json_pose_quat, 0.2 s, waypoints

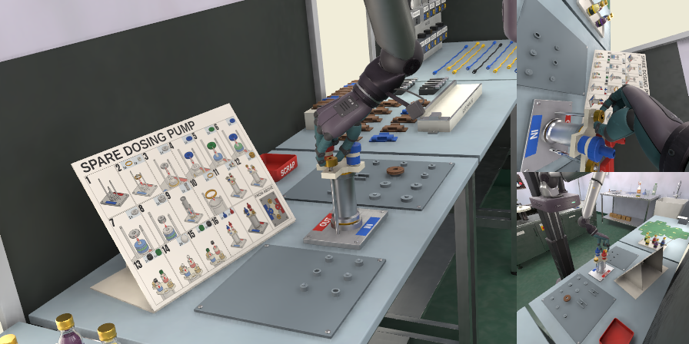R 484 51 976, 41 -29 -87, 58 82 0, 11, tips 16 29 124, 15 66 125, 7 45 62, -10 43 56, -22 42 50. Base. Camera -12 1119 1369, 50 -80 -32, -86 -49 -13
{"arm": {"position": [0.484, 0.051, 0.976], "rotation": [0.247, 0.293, 0.920, -0.077], "gripper": 0.011, "thumb": [0.016, 0.029, 0.124], "index": [0.015, 0.066, 0.125], "middle": [0.007, 0.045, 0.062], "ring": [-0.010, 0.043, 0.056], "little": [-0.022, 0.042, 0.050]}, "base": [0.000, 0.000, 0.000]}

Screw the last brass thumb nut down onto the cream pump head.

{"arm": {"position": [0.484, 0.050, 0.973], "gripper": 0.000, "thumb": [0.016, 0.041, 0.121], "index": [0.017, 0.053, 0.122], "middle": [0.007, 0.045, 0.063], "ring": [-0.010, 0.043, 0.057]}}
